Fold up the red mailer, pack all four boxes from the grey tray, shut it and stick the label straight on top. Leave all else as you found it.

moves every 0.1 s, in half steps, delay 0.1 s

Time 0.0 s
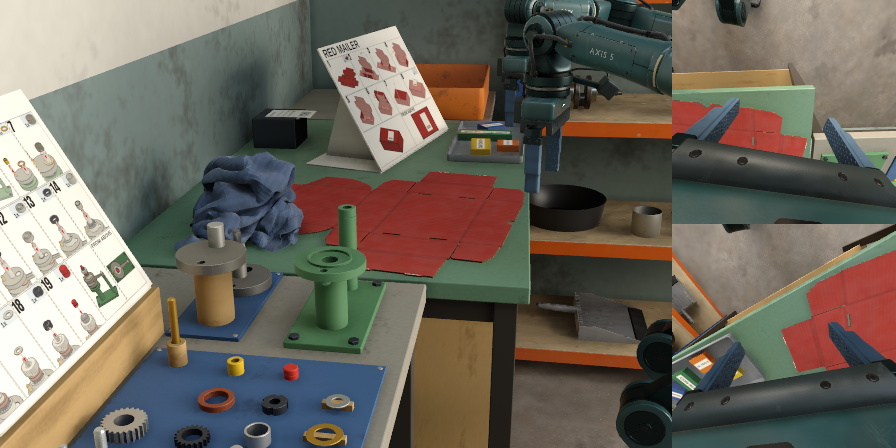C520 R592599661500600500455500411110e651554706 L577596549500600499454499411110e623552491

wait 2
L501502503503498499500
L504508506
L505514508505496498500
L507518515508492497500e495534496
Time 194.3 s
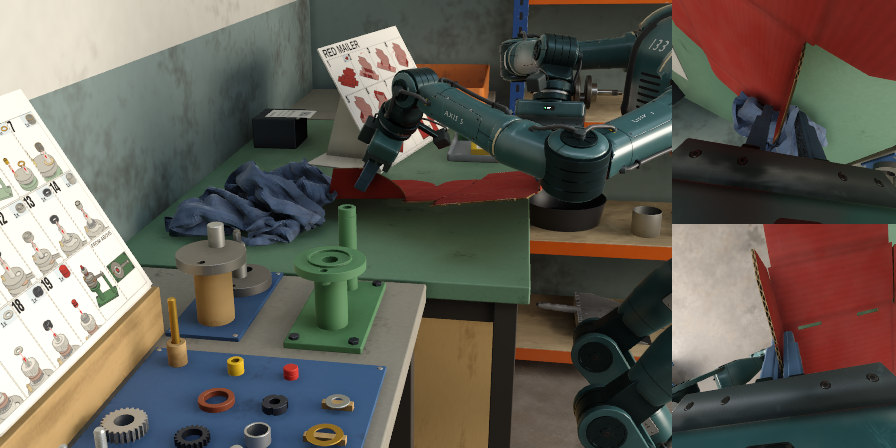C520 R585605577485589457406501533003e595570674 L510608595461582542473533410030e580581519

R500500500500500500500 L515456478503500499500
L515460478e510478480
L509474486
hold
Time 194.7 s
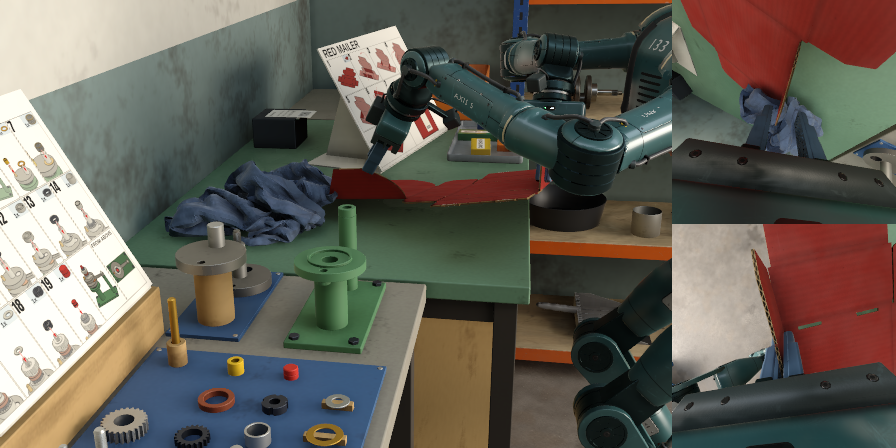C520 R585605577485589458406500533003e595570674 L513599591462582543473535410030e583577514

R500500500500500500500 L500502500501500498500
hold
L500500500
L497498501497504501526
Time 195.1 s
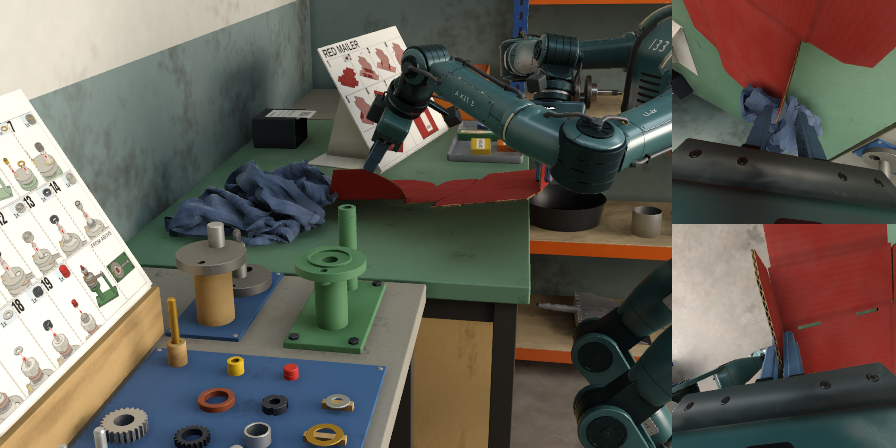C520 R585605577485589458406500533003e595570674 L514599591462582543473535410030e583576514

L486486503484520509500
L474476507468538516500
L469468509463546518500
L469468508461548517500
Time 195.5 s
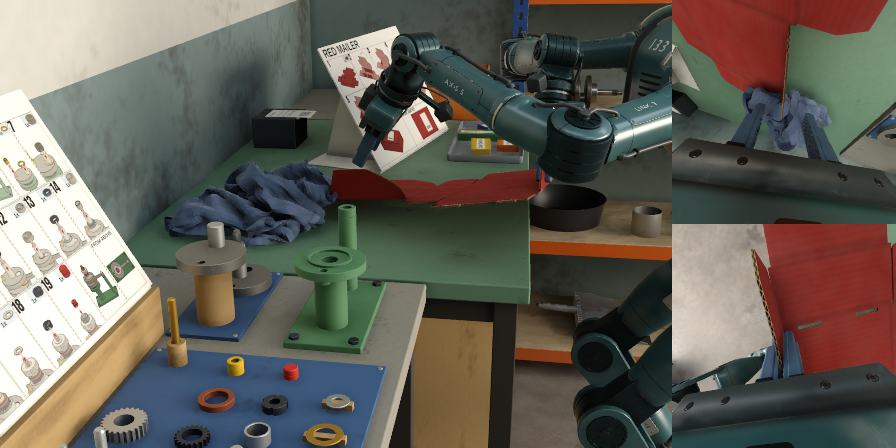C520 R585605577485590458406500533003e595570674 L510596592464585538454519413054e580574518

L467468507461550519500
L467468509461550519500
L467472513458550520500
L470478518458550520500
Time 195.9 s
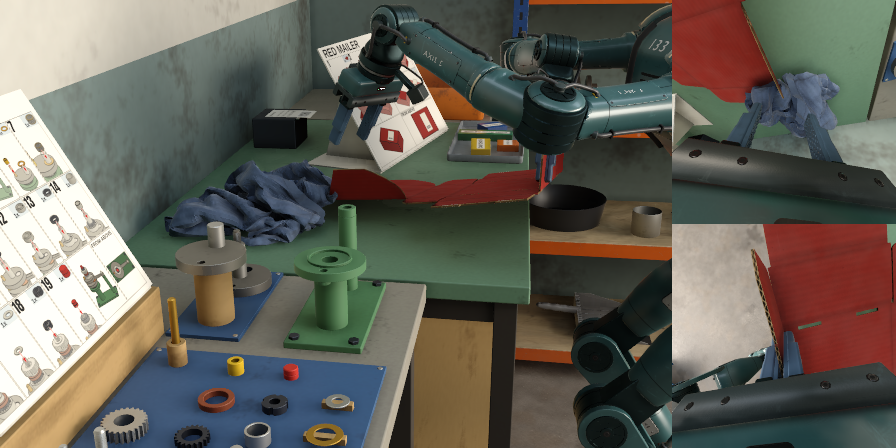C520 R585605577485590458406500533003e595570674 L503589593464590525425488435056e573567529

L473492526464548521500
L478506535470542518500
L484524547475538516500e490492539
L488538560479536516500
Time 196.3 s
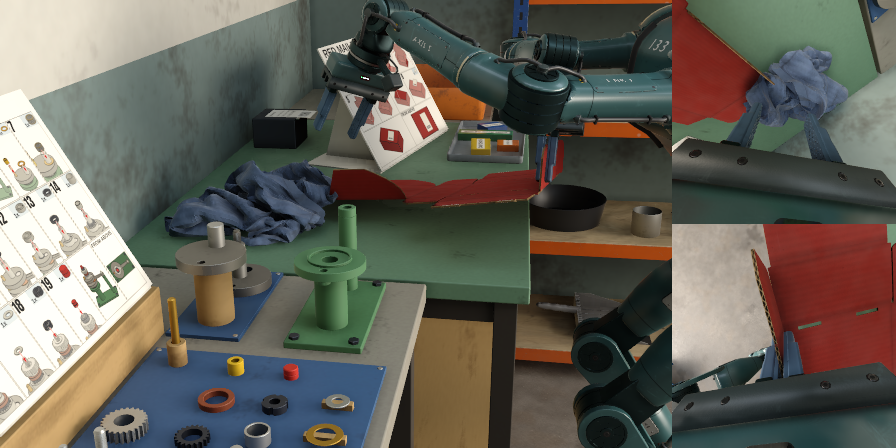C520 R585605577485590458406500533003e595570674 L497588600459590514412464469056e570562539

L490546567479536516500
L491548569478536517500
L490550571478536517500
L490544565479534516500
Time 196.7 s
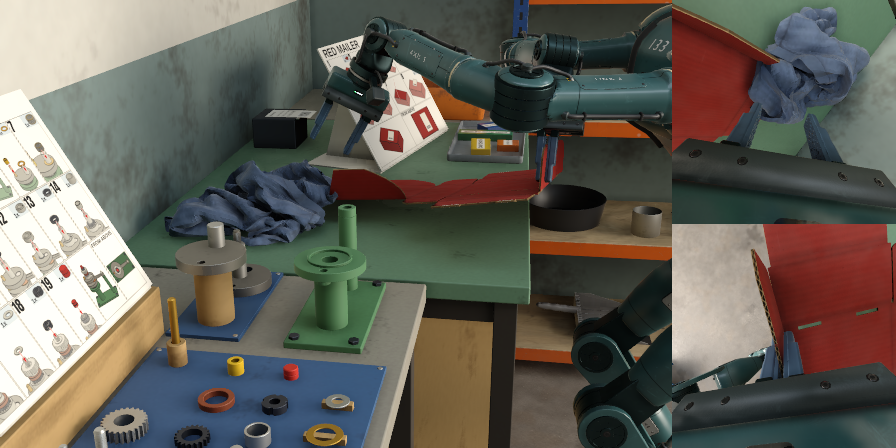C520 R585605577485590458406500533003e595570674 L495598614452587512413451501056e568564549

L493528540488522510500
L499510515
hold
hold
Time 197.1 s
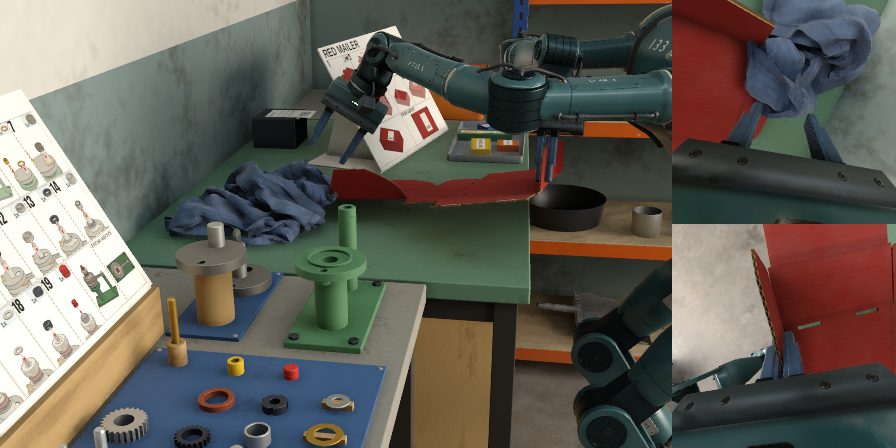C520 R585605577485590458406500533003e595570674 L494603622448585512417447516056e567566556

L500500500500500500500
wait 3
Re500502500 Le501486498
Le502468494
Le504454495
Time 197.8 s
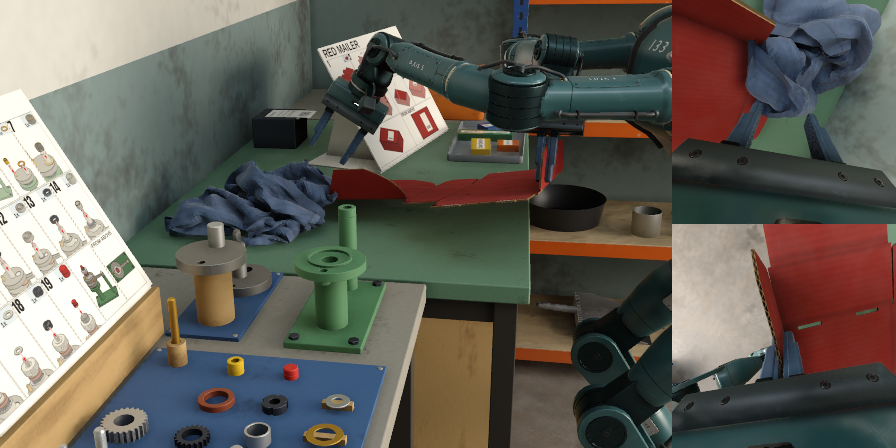C520 R585605577485590458406500533003e595570674 L494603622448585512417447516056e567565555

Le505450498
Le506454500
L500500500e507454505
R500500500 Le508456507
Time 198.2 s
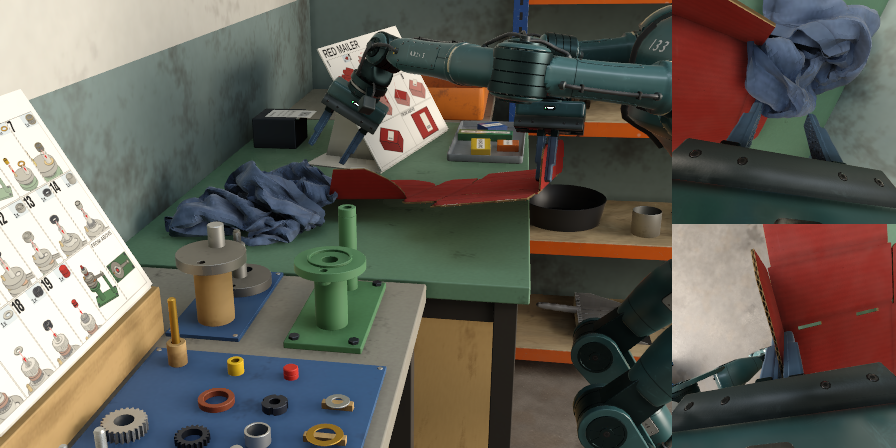C520 R585605577485590458406500533003e595570674 L494603622448585512417447516056e568555555

Le508458512
Le510458514
L501500498e508460518
Le512458519
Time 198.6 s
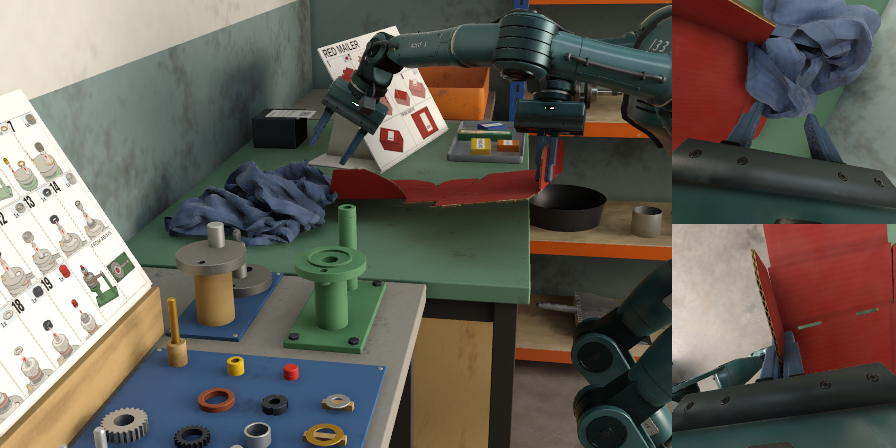C520 R585605577485590458406500533003e595570674 L494603622448585512417447516056e570546557

Le513462522
L489506502498498495500
L472516506496498488500e493528547
L465528508497500486500e487552551
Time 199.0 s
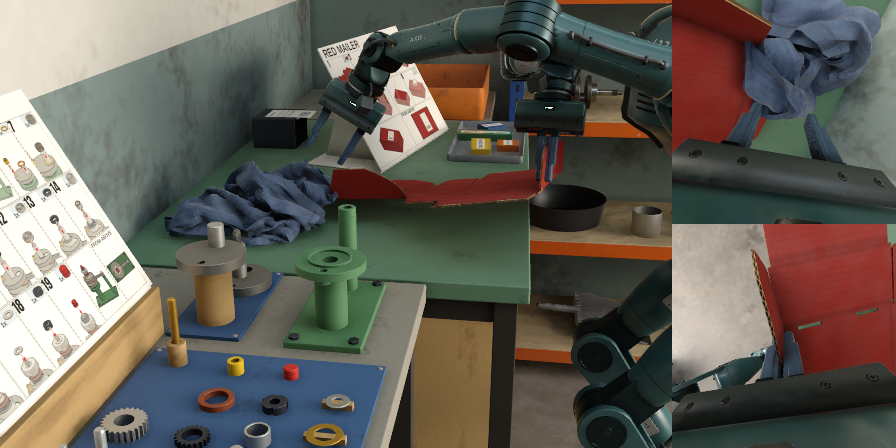C520 R585605577485590458406500533003e595570674 L492604622450586511415449516056e572540562

L476522508499502491500e491542535
L490512503500500496500e497524514
L498500499
hold
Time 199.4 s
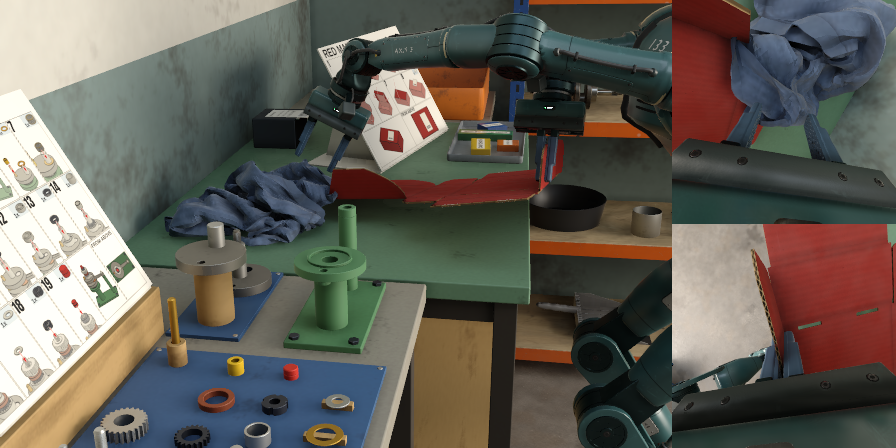C520 R585605577485590458406500533003e595570674 L488608623456589510412455517056e570548570

hold
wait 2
Le502492505
Le506486507
L498502499502504507500e506474502
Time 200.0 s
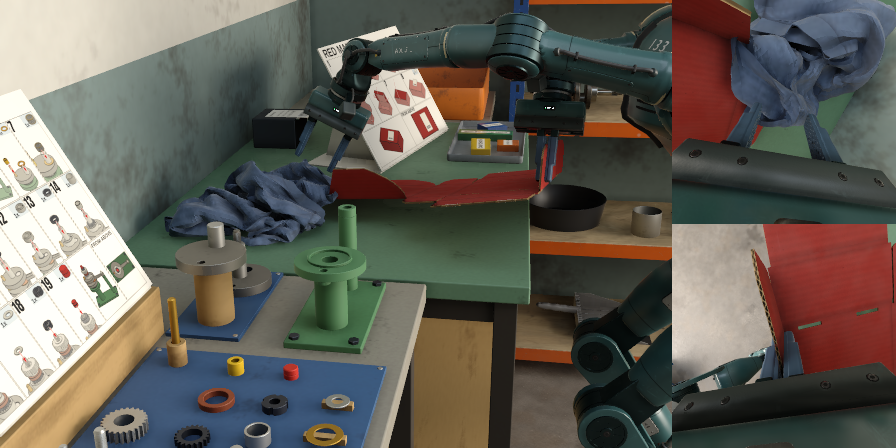C520 R585605577485590458406500533003e595570674 L488608623456589510412455517056e570548570

L494512498505514521500
L493520497507518526500
L489526502506514517500
L483528506
